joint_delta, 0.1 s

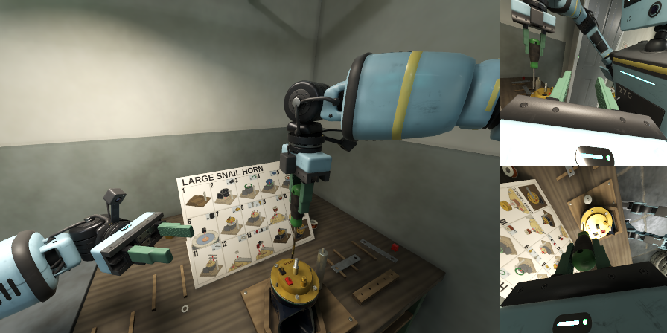R joints 160 15 -120 72 -48 88 121, 560 -107 260, 0 0 -100, -97 -25 0, 32. L joints 99 55 -72 101 1 64 -92, 454 124 248, -30 -93 20, -95 30 0, 46. Torso joints 377. Base. Camera 218 0 470, 94 0 -34, 0 -100 0

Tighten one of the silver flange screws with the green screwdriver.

R454521589497429546309468 L501500500500500500501500 T499 B500500500
